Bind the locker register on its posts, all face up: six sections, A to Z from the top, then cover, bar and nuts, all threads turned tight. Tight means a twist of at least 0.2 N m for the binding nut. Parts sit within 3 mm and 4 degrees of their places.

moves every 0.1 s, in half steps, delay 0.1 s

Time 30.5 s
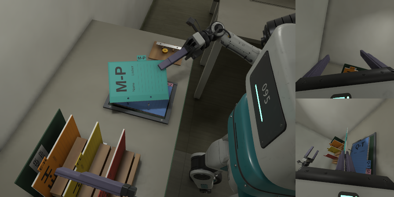C554 R525653394417521448498592540004e647657398 L465609268405504531526456586128e571666228

R523540484467534503500
R521534484474528503500
R516524484479520503500
R510516490486512503500
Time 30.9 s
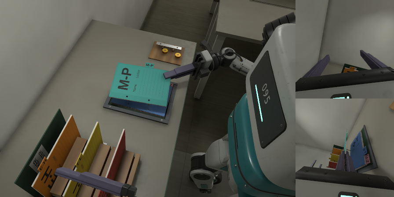C554 R530662390406508468503599516004e655654368 L465609268405504531526456586128e571666228

R505510493492508502500
R502504496
hold
hold
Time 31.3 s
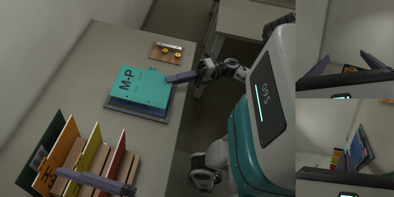C554 R532664389403505475503600508004e655652359 L465609268405504531526456586128e571666228

hold
R500500500499500503500
R500504500
R500506500
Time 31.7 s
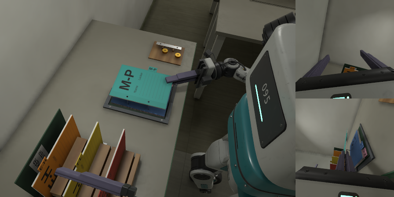C554 R532664389403505474502600508004e655652359 L465609268405504531526456586128e571666228

R500508500
R500510500
R500510500
R502510499
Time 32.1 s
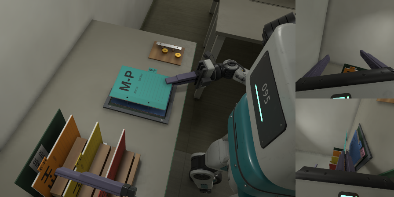C554 R532666389403504474502600508004e654653359 L465609268405504531526456586128e571666228

R500512500
R500512500
R500510500
R499510498
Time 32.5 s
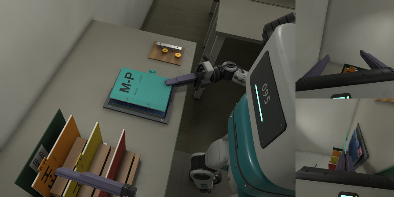C554 R532669389403504474502600508004e654653358 L465609268405504531526456586128e571666228

R499510498
R500510500
R500510500
R500510500e503500510
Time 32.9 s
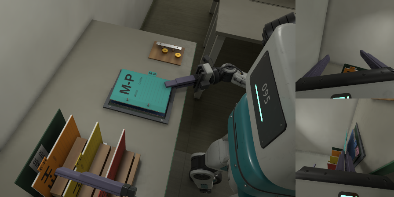C554 R532671389403504474502600508004e653654358 L465609268405504531526456586128e571666228

R500508500
hold
hold
R500498500501500502512
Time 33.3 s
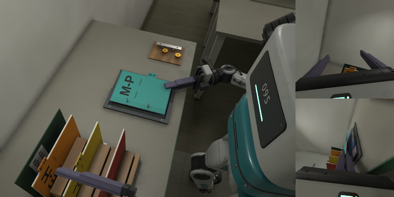C554 R532673389403504474502600508004e653654359 L465609268405504531526456586128e571666228

hold
R500500500500500500500
hold
hold
hold
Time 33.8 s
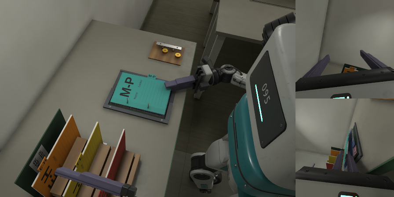C554 R532673389403505474502600509017e653654359 L465609268405504531526456586128e571666228

hold
R515498505
R539496512
R560488516504496502500
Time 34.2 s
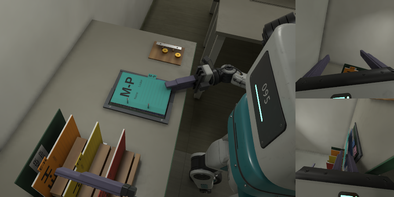C554 R533673389403504474502600509017e654653359 L465609268405504531526456586128e571666228

R571476519508492507500
R554468513518484511500
R522462502529474518500
R496458493535468521500
